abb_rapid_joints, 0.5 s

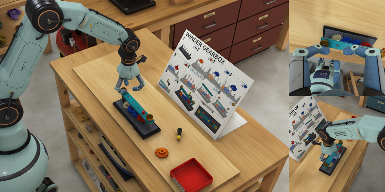R joints 14 20 102 3 51 99, 456 -115 136, 0 1 -100, -43 -91 -1, 37, tips 0 -28 133, 22 13 132, -22 13 133. Torso joints 279. Base. Camera -288 -1023 1222, 49 53 -69, 75 -66 2
MoveAbsJ [14.2,19.9,102.5,2.9,50.5,99.2], vmax, fine, tool0;
g_MoveTo 37.1;
Set_thumb [0.0,-28.4,133.0];
Set_index [22.1,12.9,132.4];
Set_middle [-22.3,12.7,132.7];
Set_torso [278.7];
Set_base [0.0,0.0,0.0];

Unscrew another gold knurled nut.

MoveAbsJ [9.8,20.0,103.3,2.1,49.5,160.8], vmax, fine, tool0;
g_MoveTo 36.1;
Set_thumb [0.0,-25.5,132.4];
Set_index [22.2,13.4,132.5];
Set_middle [-22.9,12.5,132.7];
Set_base [-0.2,0.1,0.0];
